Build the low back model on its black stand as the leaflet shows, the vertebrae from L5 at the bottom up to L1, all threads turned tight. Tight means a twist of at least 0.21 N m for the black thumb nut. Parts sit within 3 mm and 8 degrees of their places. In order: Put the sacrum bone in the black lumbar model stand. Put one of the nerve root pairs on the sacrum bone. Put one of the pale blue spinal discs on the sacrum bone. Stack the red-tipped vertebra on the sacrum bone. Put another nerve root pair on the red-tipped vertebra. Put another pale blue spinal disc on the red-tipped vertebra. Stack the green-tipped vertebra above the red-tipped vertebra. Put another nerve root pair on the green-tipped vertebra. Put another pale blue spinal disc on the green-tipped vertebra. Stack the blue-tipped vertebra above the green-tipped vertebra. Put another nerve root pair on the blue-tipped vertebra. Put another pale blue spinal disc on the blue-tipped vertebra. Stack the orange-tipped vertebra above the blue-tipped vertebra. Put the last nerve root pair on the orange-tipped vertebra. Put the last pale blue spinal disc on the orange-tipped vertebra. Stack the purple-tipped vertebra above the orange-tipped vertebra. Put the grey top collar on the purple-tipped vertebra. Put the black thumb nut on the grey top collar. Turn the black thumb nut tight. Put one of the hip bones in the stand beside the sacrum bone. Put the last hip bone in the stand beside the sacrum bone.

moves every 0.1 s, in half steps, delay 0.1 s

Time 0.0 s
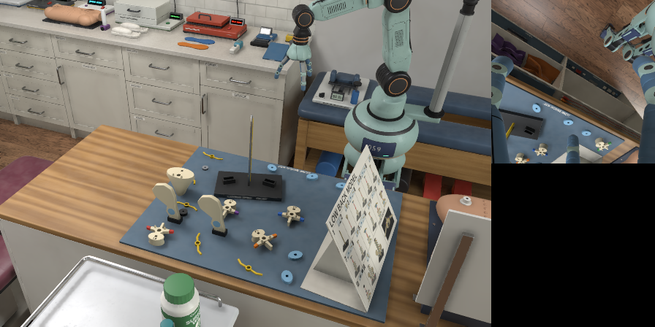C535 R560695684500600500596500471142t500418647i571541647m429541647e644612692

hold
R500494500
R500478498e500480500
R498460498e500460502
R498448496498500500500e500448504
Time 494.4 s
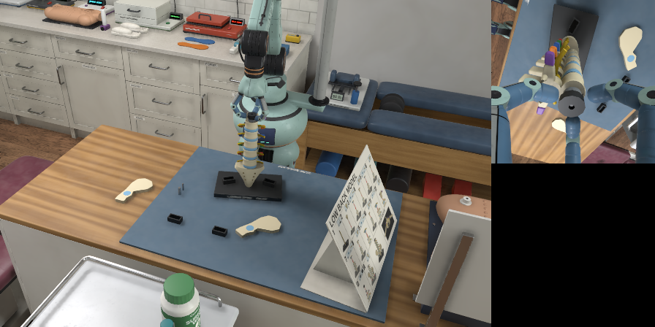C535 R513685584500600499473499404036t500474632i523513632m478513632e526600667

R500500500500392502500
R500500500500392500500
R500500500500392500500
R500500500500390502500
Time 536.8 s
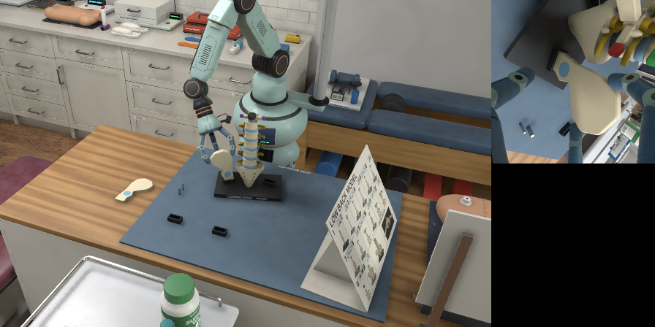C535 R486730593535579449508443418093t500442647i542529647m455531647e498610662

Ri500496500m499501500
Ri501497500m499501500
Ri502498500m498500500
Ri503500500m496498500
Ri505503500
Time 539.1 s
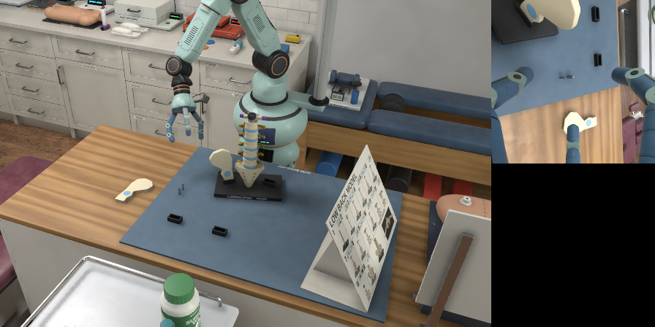C535 R455716603513573433419470450101t500441647i550529647m450529647e495605675

R419510487494572459500
R417516485494572459500
R417518485493570457500
R419518487491570457500
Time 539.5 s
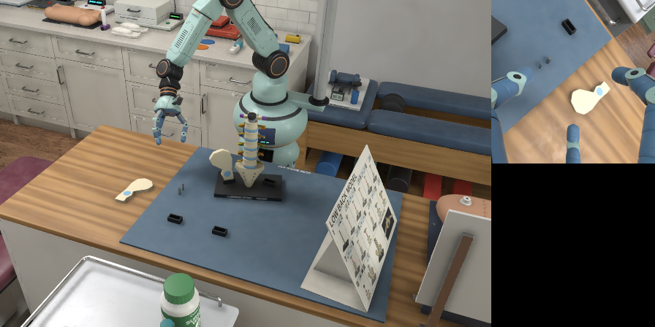C535 R436718601498570429400499502101t500441647i550529647m450529647e488610673

R420520493488570459500
R420524495486570458500
R422526498485568456500
R423526502483570456500
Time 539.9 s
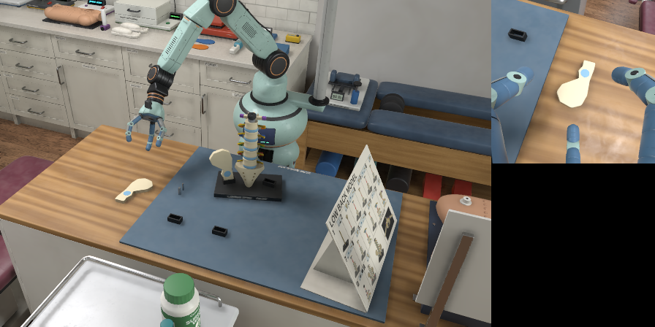C535 R418723599483567428419532549101t500441647i550529647m450529647e481616671

R425526506480568458500
R433526507480564460500
R459518506487540474500
R486506500
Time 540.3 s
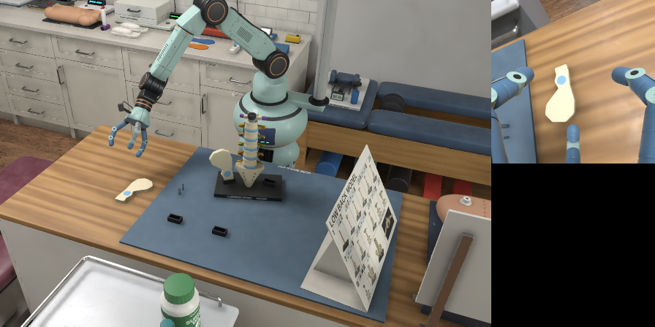C535 R402728600469566431466560572101t500441647i550529647m450529647e474623669

R498500500
hold
hold
hold
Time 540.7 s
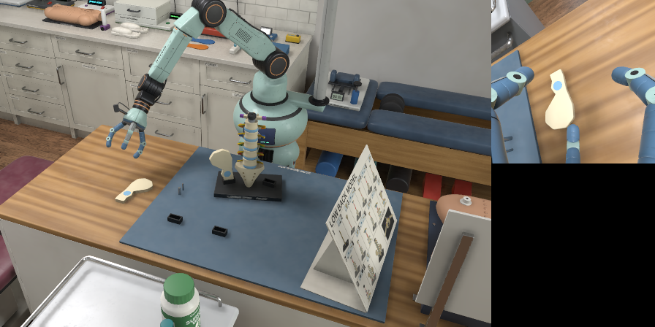C535 R400729600467565432473563573101t500441647i550529647m450529647e473624669

R471514505490528483500
R444528512480556464500
R436534517474564457500
R440532520474562461500
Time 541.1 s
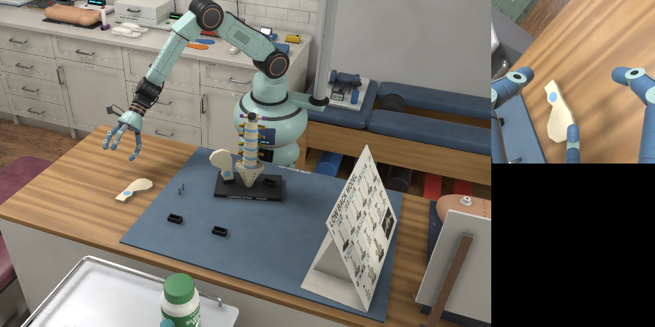C535 R392733602461565435503572570101t500441647i550529647m450529647e470627668

R452526517477552469500
R466518512484536478500
R481510508491520489500
hold
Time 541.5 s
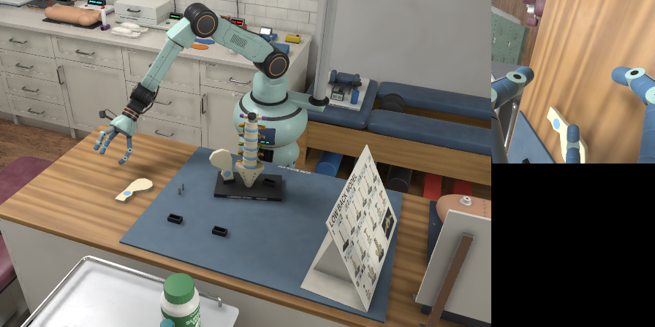C535 R383738605453565440540576551101t500441647i550529647m450529647e466633667

R500500500500500500500
hold
R500500500
hold
B500503500
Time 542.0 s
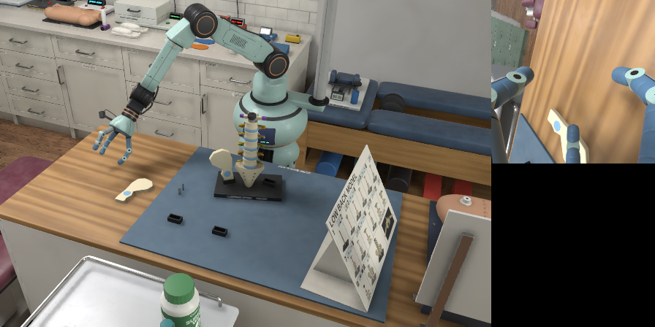C535 R383738605453565440540576551101t500441647i550529647m450529647e465634667

B500509500
B499516500
B499522500
B499527500
